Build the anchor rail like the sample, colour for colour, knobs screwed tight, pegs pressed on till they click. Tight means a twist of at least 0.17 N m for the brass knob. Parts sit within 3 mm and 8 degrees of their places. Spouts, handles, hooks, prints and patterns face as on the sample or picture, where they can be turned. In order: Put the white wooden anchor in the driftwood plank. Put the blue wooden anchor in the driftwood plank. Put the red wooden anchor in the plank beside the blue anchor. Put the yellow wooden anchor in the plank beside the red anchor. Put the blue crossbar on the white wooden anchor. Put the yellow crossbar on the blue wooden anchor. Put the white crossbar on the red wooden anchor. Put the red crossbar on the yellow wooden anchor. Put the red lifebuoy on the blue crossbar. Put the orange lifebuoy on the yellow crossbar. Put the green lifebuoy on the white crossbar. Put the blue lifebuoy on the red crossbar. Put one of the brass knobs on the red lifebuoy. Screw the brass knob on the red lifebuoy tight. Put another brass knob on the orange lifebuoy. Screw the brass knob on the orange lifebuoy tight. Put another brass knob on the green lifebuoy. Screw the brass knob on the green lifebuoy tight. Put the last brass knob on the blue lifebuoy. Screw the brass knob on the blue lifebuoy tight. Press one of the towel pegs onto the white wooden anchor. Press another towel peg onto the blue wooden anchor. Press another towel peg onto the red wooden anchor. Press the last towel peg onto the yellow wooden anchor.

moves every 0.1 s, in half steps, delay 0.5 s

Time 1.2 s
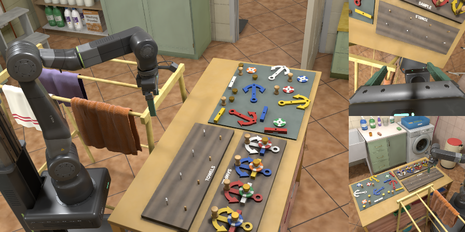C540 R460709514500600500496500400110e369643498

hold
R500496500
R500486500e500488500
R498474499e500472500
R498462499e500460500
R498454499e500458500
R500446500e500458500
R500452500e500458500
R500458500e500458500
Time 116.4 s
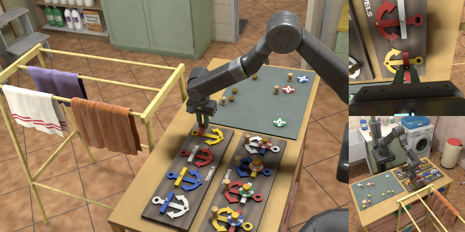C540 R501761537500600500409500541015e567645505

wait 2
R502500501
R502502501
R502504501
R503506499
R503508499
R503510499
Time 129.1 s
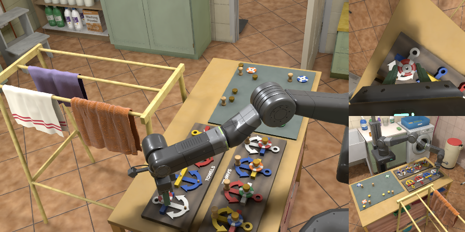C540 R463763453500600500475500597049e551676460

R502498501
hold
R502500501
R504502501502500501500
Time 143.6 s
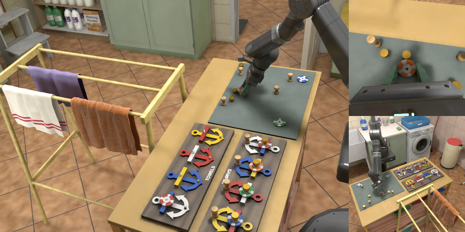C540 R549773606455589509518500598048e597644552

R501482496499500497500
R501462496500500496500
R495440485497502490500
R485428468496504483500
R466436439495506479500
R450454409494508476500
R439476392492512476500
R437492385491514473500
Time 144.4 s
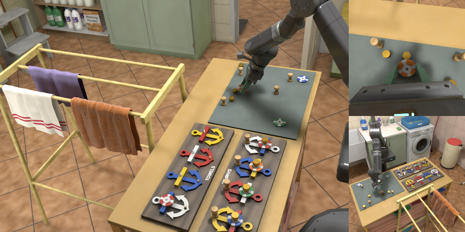C540 R549768606457590508519500598048e598641550

R436498385492512476500
R436498383494512476500
R436498383494514478500
R436500385494514483500
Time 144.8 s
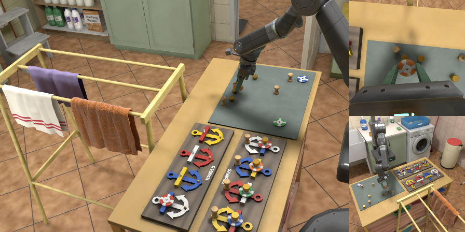C540 R540756591473596506524501597048e595633537

R436500385496514488500
R436498383498514493500
R436498383499512497500
R436498385497512501500
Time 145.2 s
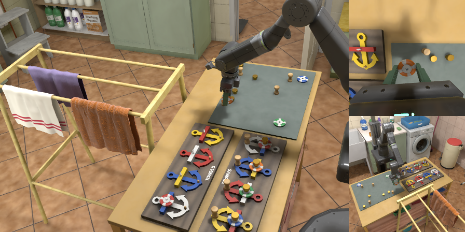C540 R526755567492600502533500594048e584634522

R437500385499514502500
R437500385500514500500
R436498385500512500500
R435498386499512502500
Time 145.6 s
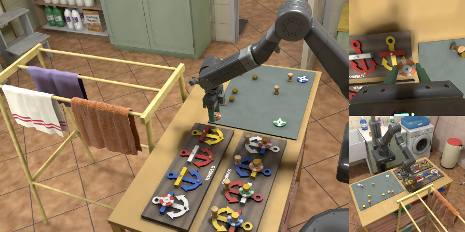C540 R511756542500600501543499590048e574637509

R437500387497512501500
R439500388497512501500
R442506396499512502500
R450514409499510502500
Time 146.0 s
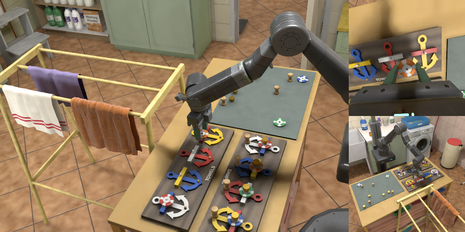C540 R496756517501600501552499586048e568641495

R468524440499508502500
R485528468
R495524490
R501514498
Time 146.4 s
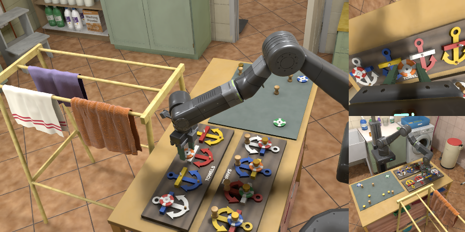C540 R482756493500600500559500581048e562649482

hold
hold
hold
hold
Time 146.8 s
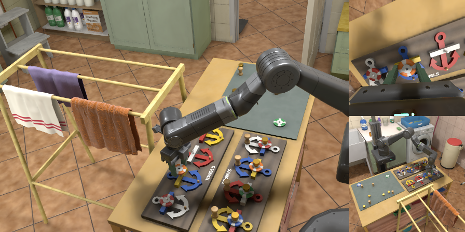C540 R475762481500600500563500578048e557658475

R503498503
R504498506
hold
hold
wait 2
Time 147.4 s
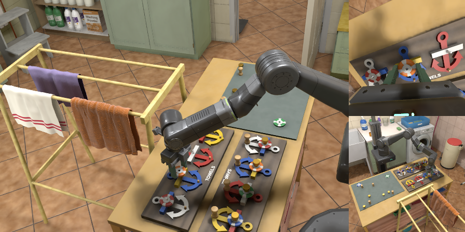C540 R475763481500600500563500578048e556659474

R504498500
R504500500
R504500500
R504502501
R504504501
R502506501
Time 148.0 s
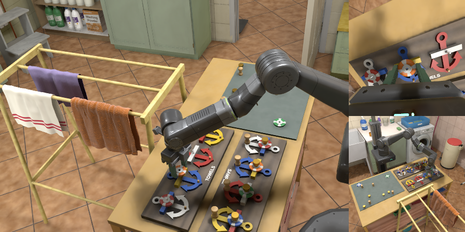C540 R475763482500600500563500578048e556659475

R502506501
R502506501
R502508501
R504508501
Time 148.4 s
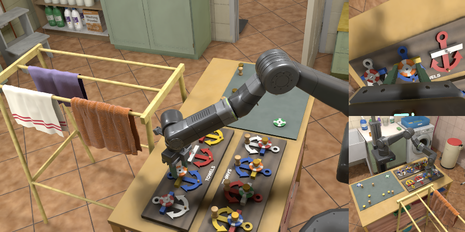C540 R476764481500600500563500578048e556659475

R504506501
R502506501
R502508501
R502506501498500499510
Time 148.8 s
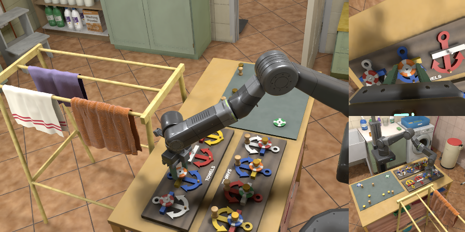C540 R476765481500600500563500578048e556660475

R504502501
R504500501500500500500
hold
hold
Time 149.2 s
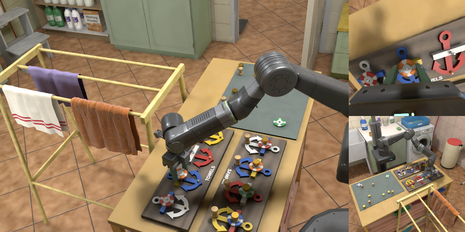C540 R476767482500600500563500578048e555661474

hold
R502480501
R504464501
R512448507
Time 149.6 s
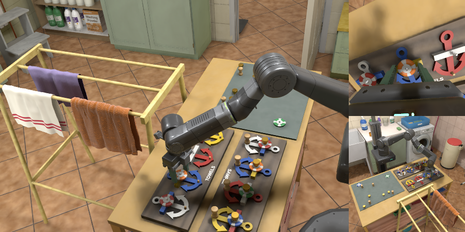C540 R476769482500600500563500578058e555661475

R528442517500498500504
R556450539500496500500
R583466556500494500500
R602482568500492500500
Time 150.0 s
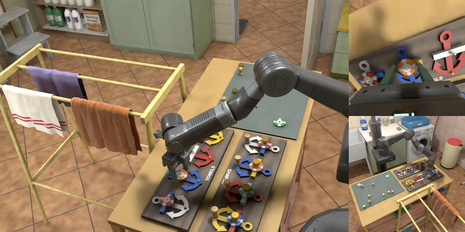C540 R476766481500600500563500578058e555661475

R609492573500492500500
R611498573500492500500
R611498573501492498500
R609498573501492498500
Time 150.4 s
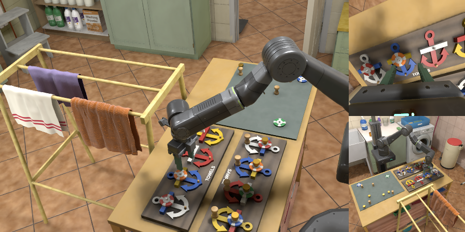C540 R484756487500600500561500579062e561650477

R609498573501492498500
R611498573500492500500
R611498573500492500500
R612498572501492498500
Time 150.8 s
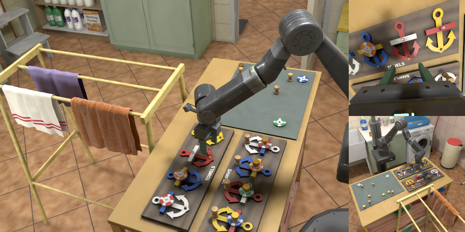C540 R507755502499600500556501583062e573635485

R610498571501492498500
R609500573500494500500
R609500573500494500500
R609502573503492499500
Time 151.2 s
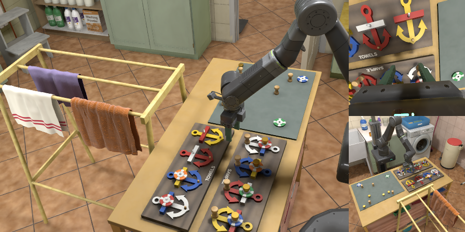C540 R531755517499600499551501586062e584626493

R608508570503492499500
R594526561501494498500
R574544548501494498500
R542552529
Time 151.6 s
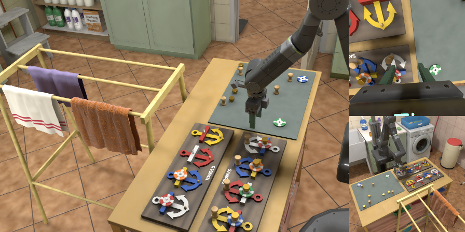C540 R555755533499600499547501589062e595619502

R516548513
R506532502
R503516499
hold
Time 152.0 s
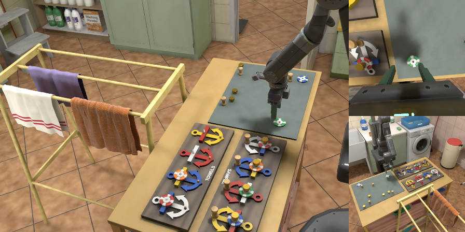C540 R576759546500600499542501591062e603617512

hold
hold
R501500498
hold
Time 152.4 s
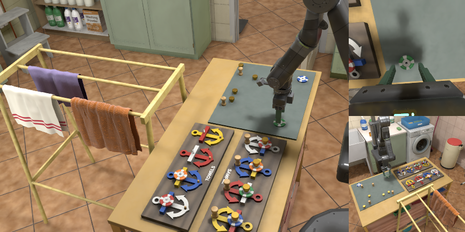C540 R580767549500600500541500591062e597623519

R501508498
R501516498
R501524498
R500528500
R500526500
R503518499
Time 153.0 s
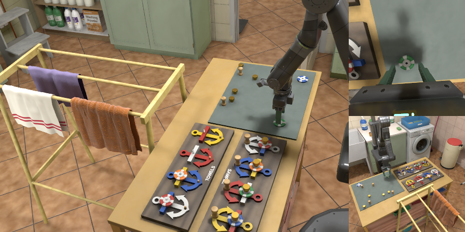C540 R580768549500600500541500591062e597623519

R503510499
hold
R501498498
R501498498499500502481
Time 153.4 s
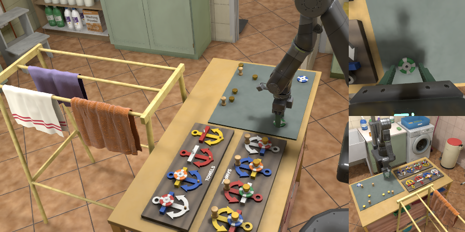C540 R580774549501600500541500591062e593627522

hold
R503498499
hold
hold
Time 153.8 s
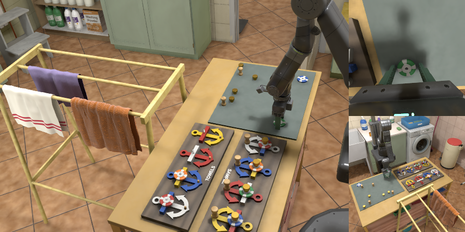C540 R580776549500600500541500591062e591629523

hold
hold
R501500498502500501493
R501500498502500501504
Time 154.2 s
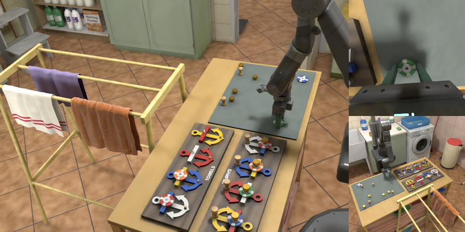C540 R580776549500600499541501591049e591629523

hold
hold
hold
hold
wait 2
